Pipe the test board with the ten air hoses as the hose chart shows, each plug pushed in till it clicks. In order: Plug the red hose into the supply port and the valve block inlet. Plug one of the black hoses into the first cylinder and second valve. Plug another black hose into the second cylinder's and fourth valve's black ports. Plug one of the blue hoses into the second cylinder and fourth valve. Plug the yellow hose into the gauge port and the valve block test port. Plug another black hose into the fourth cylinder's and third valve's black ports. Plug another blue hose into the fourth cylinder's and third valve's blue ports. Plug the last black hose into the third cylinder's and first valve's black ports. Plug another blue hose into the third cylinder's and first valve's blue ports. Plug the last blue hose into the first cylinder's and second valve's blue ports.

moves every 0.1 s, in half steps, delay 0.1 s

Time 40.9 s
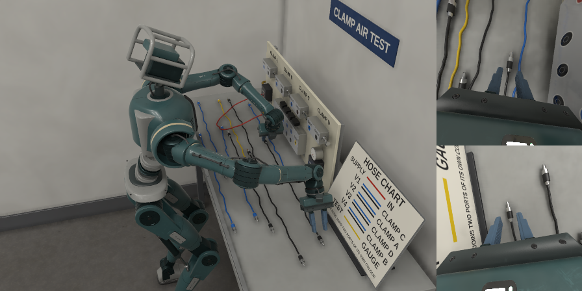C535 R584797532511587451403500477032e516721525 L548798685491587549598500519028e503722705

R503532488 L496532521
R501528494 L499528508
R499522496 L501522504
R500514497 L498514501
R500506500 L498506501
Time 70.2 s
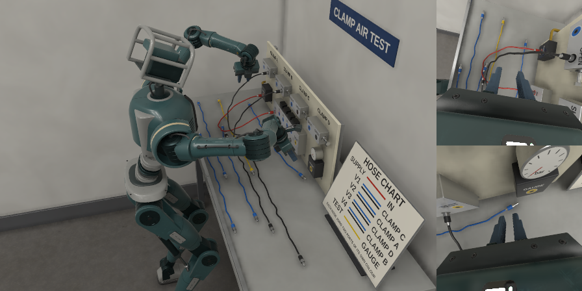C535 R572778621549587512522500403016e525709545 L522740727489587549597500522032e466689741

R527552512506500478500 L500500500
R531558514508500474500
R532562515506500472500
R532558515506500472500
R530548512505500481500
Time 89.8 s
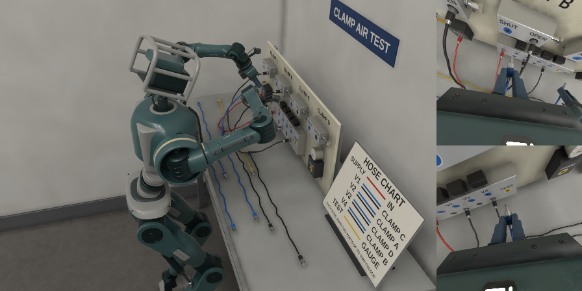C535 R554762654552585506513500401014e532711574 L539737707549586515532499405013e449704733

R507530561502486499500 L517520528500514503500
R527546535501492502500 L534520517
R537554515 L541520511500502500500
R532546505 L536514507
R521532504 L525510506
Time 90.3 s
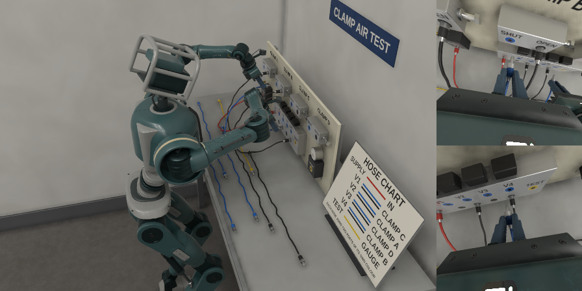C535 R558772666550586512523500403014e528718585 L546742713549586510523499403013e449707733

R511516501 L512504503
R504506499 L506502501
hold
hold
hold
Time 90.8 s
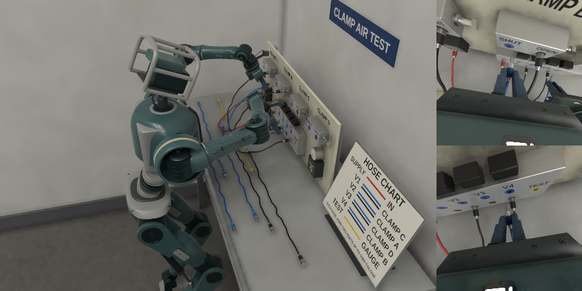C535 R560775667551585512523500403014e528720586 L549743714550586511523499403013e452707733

hold
hold
hold
hold
R515496493500500497500 L504496512500500497500
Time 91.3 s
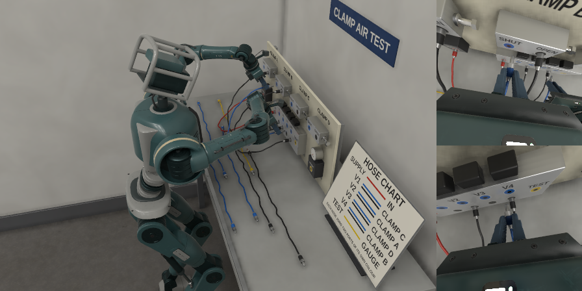C535 R560775667551585512522500403014e528720586 L549743714550586511523499403013e452707733

R529494488 L512492521
R528498491 L516496518
R520502500 L516502508502502499500
R515504503 L514506505
R512504503 L512506506500500500500
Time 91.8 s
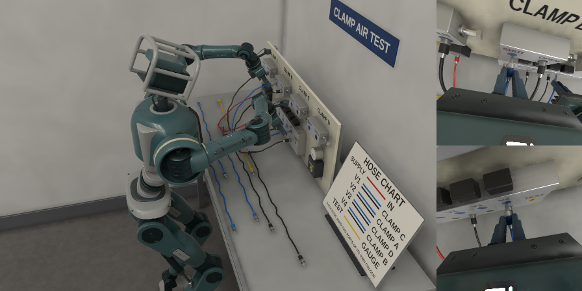C535 R566775665552585512522500403014e529720584 L552742717551585511522499402013e453707733

R512504503 L514502505
R512500503 L512498503
L510498500
hold
R507502502
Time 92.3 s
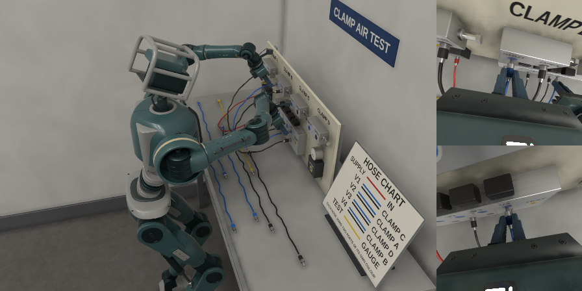C535 R568775665551585511522499402014e528721586 L554743718550586511523499403013e455707732

hold
L507500499
R514502505 L514500502
R522500506 L521500504
R525502506 L525500503
R529502508 L526500505
L525500503
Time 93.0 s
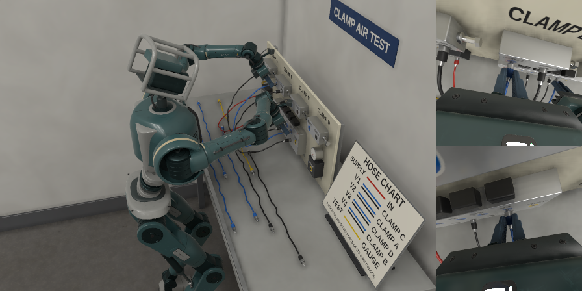C535 R570775666551586511522499402014e528722587 L555743718550586511523499403013e457706731

hold
hold
R507502502 L504500499
R496502501 L496500498e485496504
R494502499 L495500496
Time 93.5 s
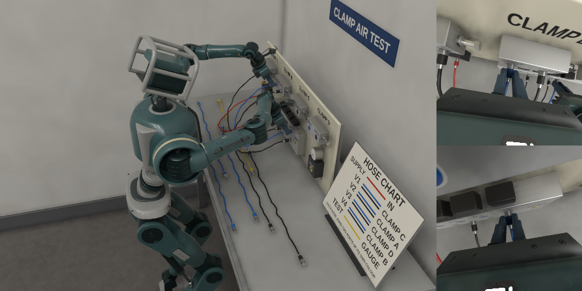C535 R571775666551585511522499402014e527722587 L557743719550586511523499403013e458706731

L495500496
hold
hold
R494500499500500503515 L496500498498500501515
R496500501
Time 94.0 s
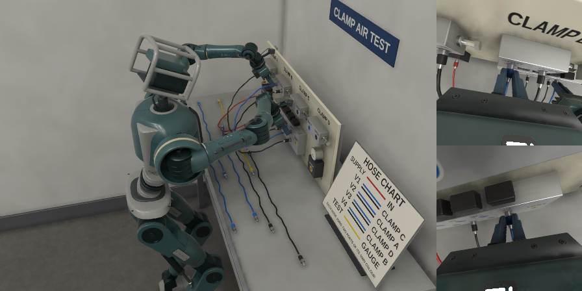C535 R571775666552585512522500403014e528721586 L557743719552585511523499403014e457706731

R498500501500500500500
hold
L502500499
R502498499 L503500500
R502492499 L500494500
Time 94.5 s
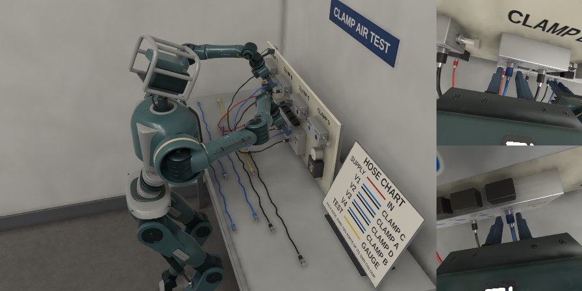C535 R570776666552585512522500403029e528722586 L556743718551585511523498403028e456706731

R497484500 L496484498
R485468497500500500503 L485466497500500500504
R469452493 L469450493
R460450488500504500500 L456450499500496500500
R455462484500512500500 L449462509500490500500
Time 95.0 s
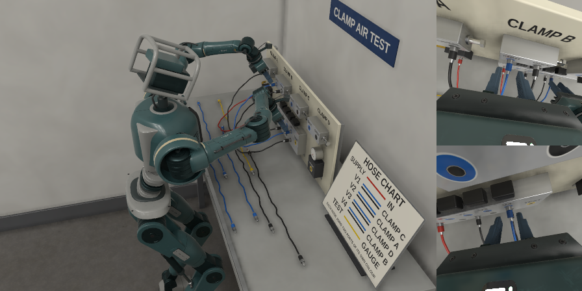C535 R566767665552585512522500402032e528717584 L552734717551585511523499403032e454704731

R458484482500520500500 L450480527500480500500
R467506480498530501500 L454502546501470502500
R474520480498536501500 L457516556501464502500
R477526480501536502500 L460520559500464500500
R474526480501536502500 L459520558498464501500
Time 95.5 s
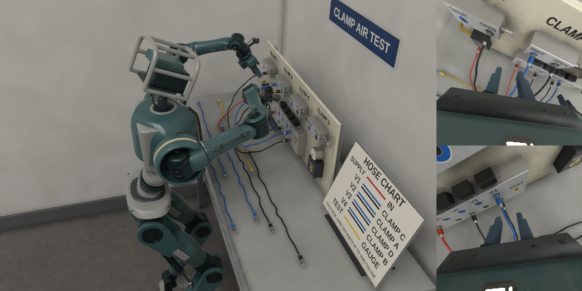C535 R556767660553585499497500400032e527714585 L539733728547585523546499411032e445707734

R473524478498536501500 L457520556498464501500
R474522480498536501500 L457518559501464502500e475510504
R474516480500538500500 L457514559501464502500
R474510480500536500500 L459506555500464500500
R474504480500536500500 L457502556500464500500
